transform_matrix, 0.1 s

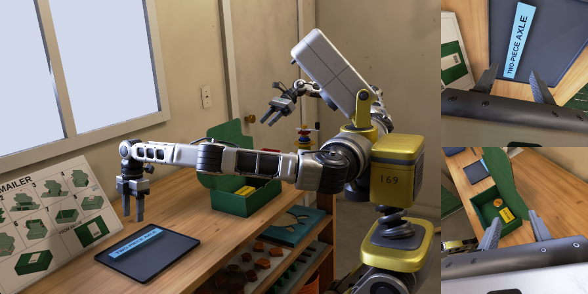R 482 -232 266, 39 73 -56, 89 -45 4, 50. L 603 419 114, 2 17 -98, -100 8 0, 59. Base. Camera -277 1074 622, 59 -76 -29, -80 -59 -10
right matrix: 0.217 0.895 0.391 0.482 0.516 -0.445 0.732 -0.232 0.828 0.043 -0.558 0.266; gripper: 0.050
left matrix: -0.081 -0.997 0.018 0.603 -0.981 0.083 0.173 0.419 -0.174 -0.003 -0.985 0.114; gripper: 0.059
base: 0.000 0.000 0.000

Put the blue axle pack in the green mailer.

right matrix: 0.218 0.895 0.390 0.482 0.517 -0.445 0.732 -0.231 0.828 0.042 -0.559 0.266
left matrix: -0.082 -0.997 0.016 0.605 -0.981 0.083 0.173 0.419 -0.173 -0.001 -0.985 0.071
